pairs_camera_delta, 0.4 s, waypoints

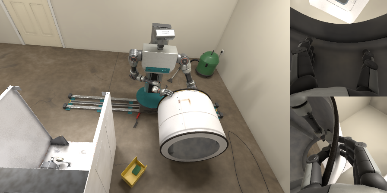R 293 -16 1648, 73 29 -62, -41 -54 -74, 12, tips 0 -20 146, 23 5 146, 0 9 147, -23 8 147. L 614 299 1363, 4 43 -90, 92 33 20, 126, tips 0 76 145, 23 -74 147, 0 -74 147, -23 -74 147. Base. Camera 1725, 8 -69 -72

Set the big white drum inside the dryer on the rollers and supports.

R: position x=-1 y=-4 z=-4 rotation rx=-0.1 ry=+0.0 rz=+0.1 grip=-12 thumb thumb_x=+0 thumb_y=+36 thumb_z=-20 index index_x=+0 index_y=-13 index_z=-7 middle middle_x=+0 middle_y=-19 middle_z=-10 ring ring_x=+0 ring_y=-18 ring_z=-9 | L: position x=-2 y=-5 z=-5 rotation rx=-0.1 ry=+0.3 rz=-0.3 | base forward=+0 left=+0 turn_left=+0.0
